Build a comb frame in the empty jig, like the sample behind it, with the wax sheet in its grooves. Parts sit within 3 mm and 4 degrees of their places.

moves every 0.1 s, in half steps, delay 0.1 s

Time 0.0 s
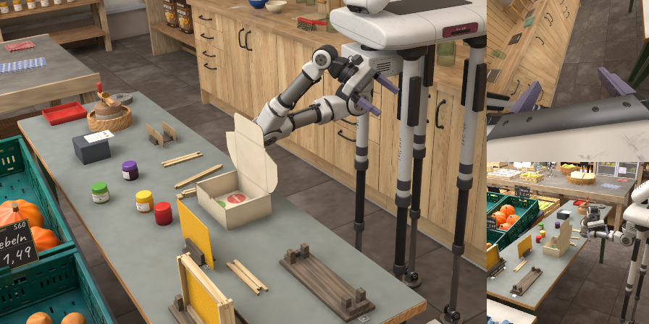C526 R592662668575552459441524423110e499701722

hold
R500496500
R500482500e500482500
R500464500e500464500
R500450500e500450500
R502444501e501444498
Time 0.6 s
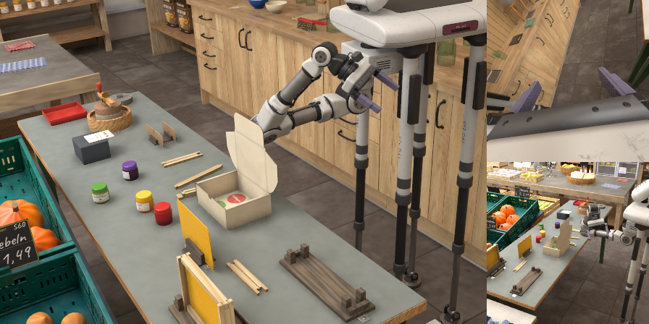C526 R592658667575552459441524423110e499698722

R500446500e501446498
R500450500e500450500
R500452500e500452500
R500454500e500454500
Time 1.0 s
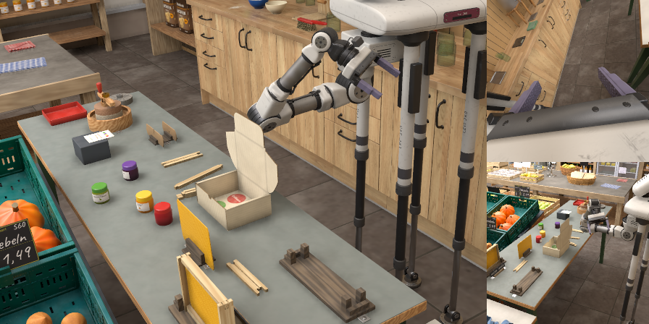C526 R592649668575552459441524423110e499687721

R500466500e500466503
hold
hold
hold
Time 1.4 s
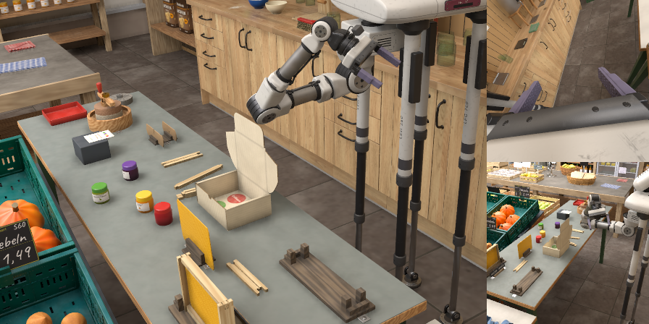C526 R592641668575552459441524423110e499680722

hold
hold
R462504492509506502460
R422510484518514507460
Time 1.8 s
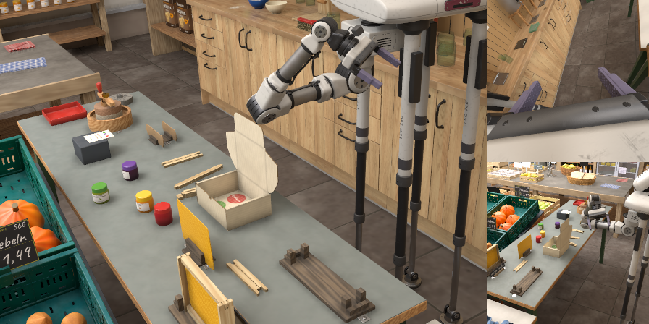C526 R592641668575552459441524423110e499680722

R385516479528524510460
R373518477534530513500e480466549
R367520475538538517500e481456547
R367520475539544519500
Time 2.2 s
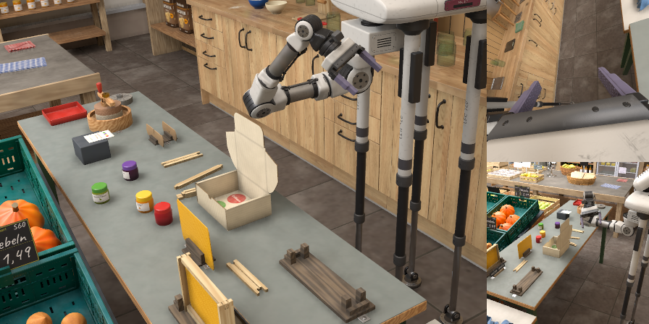C526 R572644664566563459429533437110e495677730

R369520476537548518460
R373516477534550518469e490426552
R377518478530552520500e495418556
R380516478527554520500e501406561
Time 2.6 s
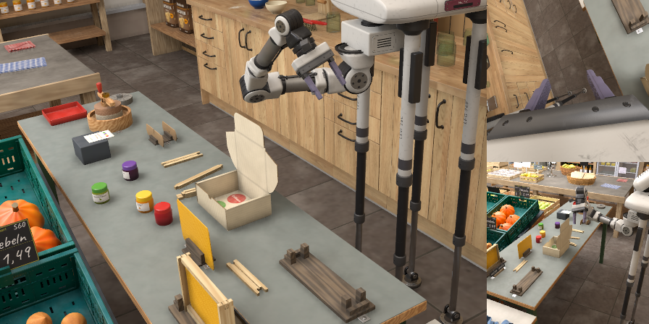C526 R546648659545580460411535471070e493665739

R380516478523556519500e509408552
R377514478519556521500e512424536
R377514478513556522500
R376514477510558522500
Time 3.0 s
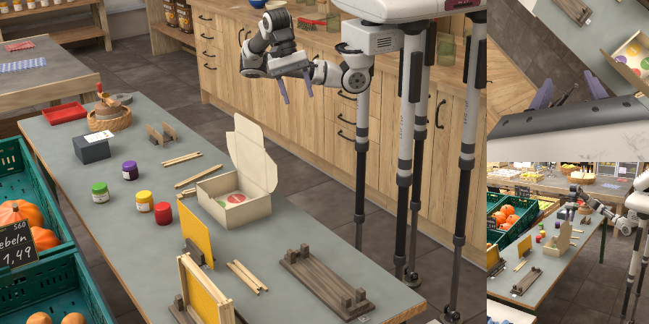C526 R522651654518591463404524512059e494648749

R369514476506558521500
R364514475503558521500
R363514474500554521500e509482486
R368512473498548521500e505498473
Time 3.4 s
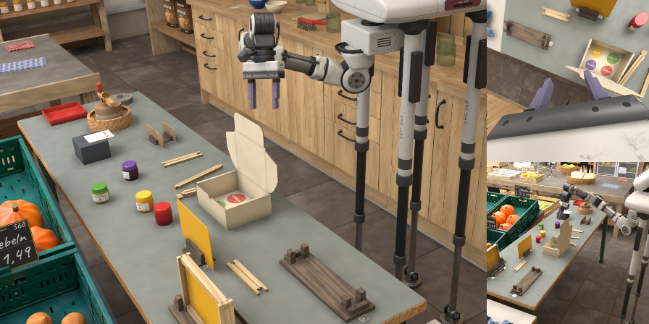C526 R496654650492594466414510550059e496640750

R387510476496536517500e502506476
R415508480495526512500e503502481
R452504489e501502490
R484502494497504503500
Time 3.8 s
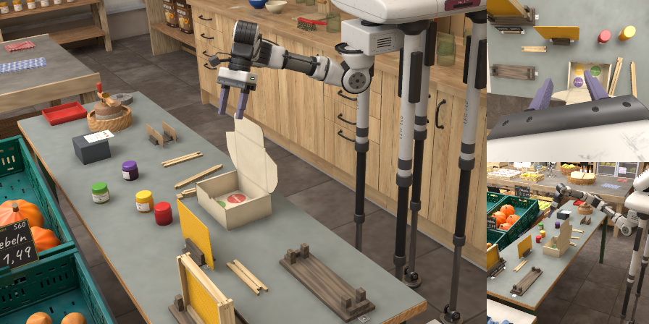C526 R473656646473591470430502571059e497640746

hold
hold
hold
hold
hold
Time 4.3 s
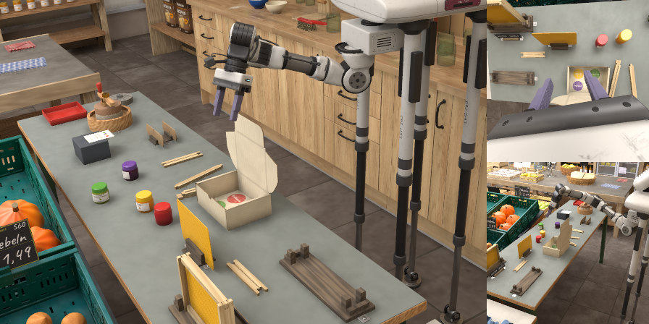C526 R471656645471591469431502572059e497640745

R501500498
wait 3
R480492530500502500487
R460486563501502498500
R440484596503506497500
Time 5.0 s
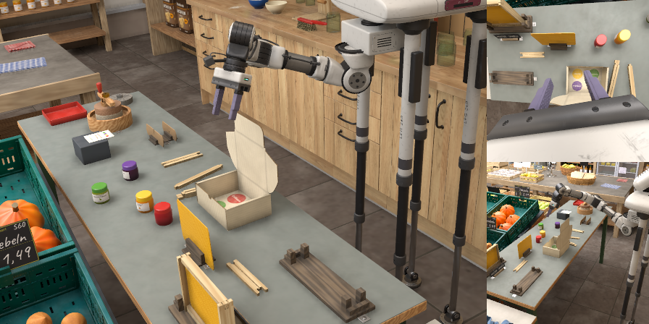C526 R470656646471591470431502572059e496640746

R434486606504508495500
R430492614504510495500
R430498614505510494500
R432514612504512493500
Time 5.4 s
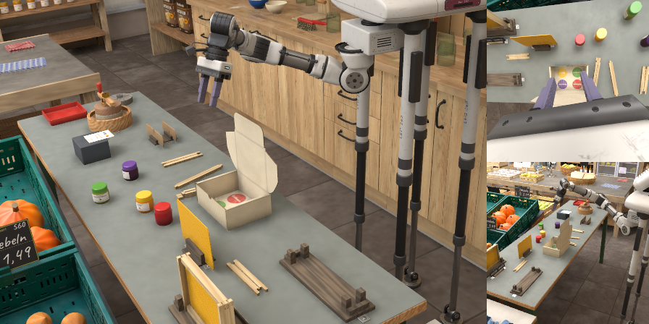C526 R456653669472592473435503576046e496640760

R434532606504512493500e497528560
R445566590503514490500
R458596569503514490500
R473620545503514490500
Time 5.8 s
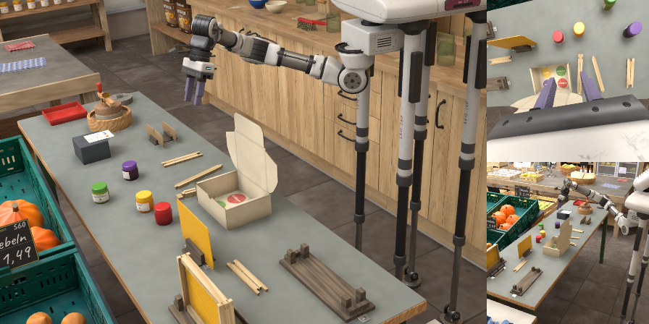C526 R443662689476594478443505582046e495645773

R485628527502514488500
R496632515504512485500
R502634507508512478500
R508636506519512469500
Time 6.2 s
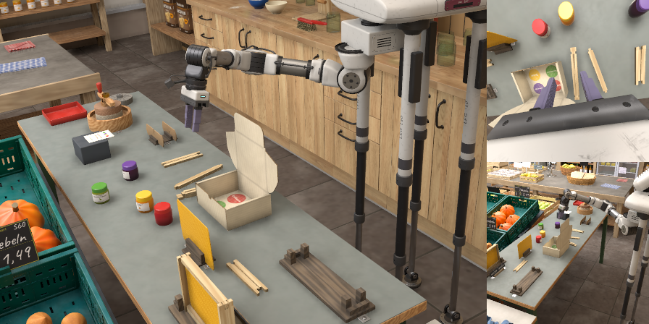C526 R441687694482597482451507587046e494658780

R510636506528510458500e486554439
R513632506532508456500e484548419
R512626505529508459500
R508602506522506474500e494518442
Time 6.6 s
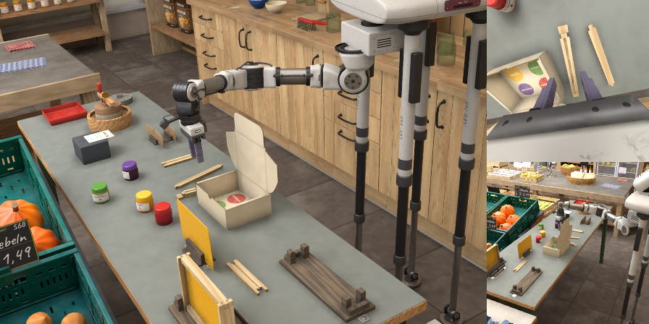C526 R443715696509600500458504591046e491669770

R505576504513504485500
R502538501
R502516501501500498500
R500502500
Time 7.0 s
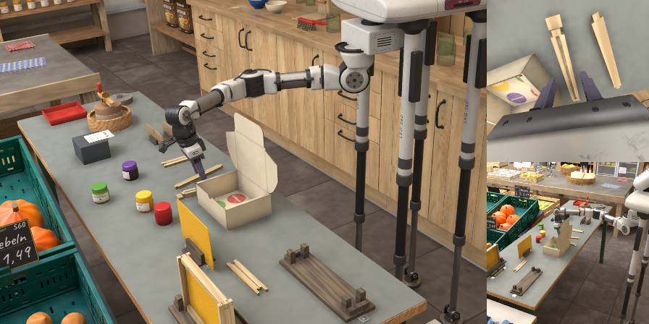C526 R444728696519598508461500592046e490673761

hold
hold
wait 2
R499498502
hold
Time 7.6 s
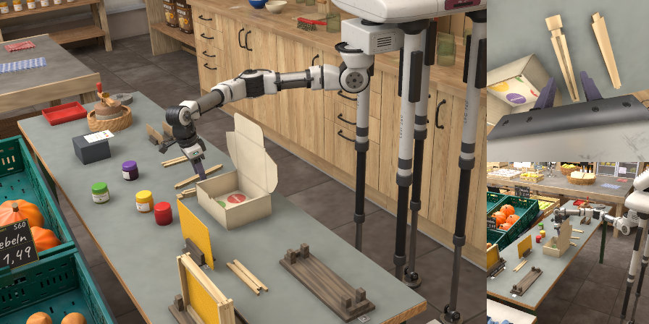C526 R444728696519598508461500592046e490673761

hold
hold
R500520500
R500540500
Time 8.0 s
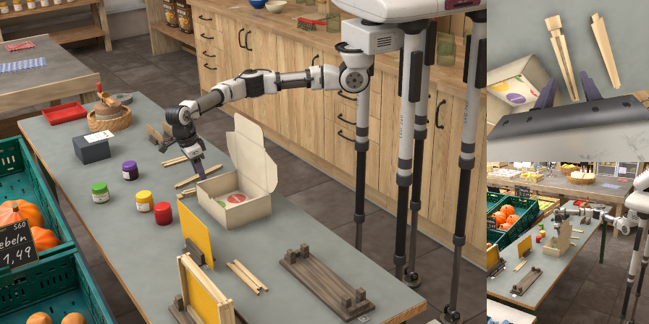C526 R443728696519598508461500592046e490673761

R502558501498500499500
R502556501497500500500
R500548503
R499534502499500502460
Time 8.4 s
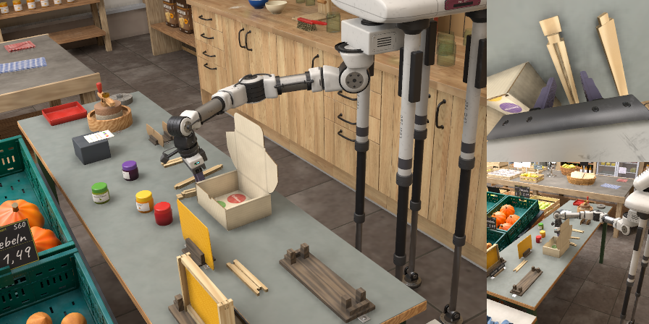C526 R444739697519598507461501592046e491677762

R500518500500500500460
R500508500500500500460
R500500500500500500461
hold
